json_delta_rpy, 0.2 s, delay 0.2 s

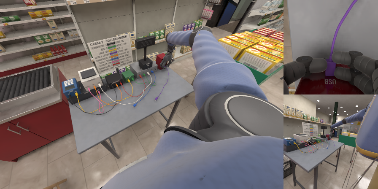R 801 -893 37, 8 4 -100, 7 100 4, 9, tips 0 -17 158, 15 11 159, -15 17 160. Base. Head -36 50. Camera 118 -56 785, 52 -38 -77, -59 -81 0

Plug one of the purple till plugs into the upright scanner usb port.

{"arm": {"position": {"x": -2.6, "y": 0.5, "z": 3.4}, "grip": 0.27, "thumb": {"thumb_x": 0.0, "thumb_y": 0.1, "thumb_z": 0.3}, "index": {"index_x": 0.0, "index_y": 4.7, "index_z": 0.7}, "middle": {"middle_x": 0.0, "middle_y": 5.7, "middle_z": -0.5}}, "base": {"forward": 0.1, "left": -0.1, "turn_left": 0.0}}
